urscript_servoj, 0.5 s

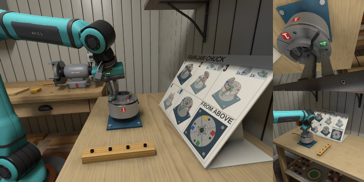R joints 14 -9 109 24 82 -112, 565 -31 980, 8 40 -91, -99 -6 -11, 12. Camera 646 -569 1134, 2 96 -28, 100 -3 -4
servoj([0.2434, -0.1590, 1.9005, 0.4260, 1.4332, -1.9615])
rq_move(228)

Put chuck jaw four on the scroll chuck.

servoj([0.2443, -0.1584, 1.9142, 0.4276, 1.4193, -1.9687])
rq_move(255)
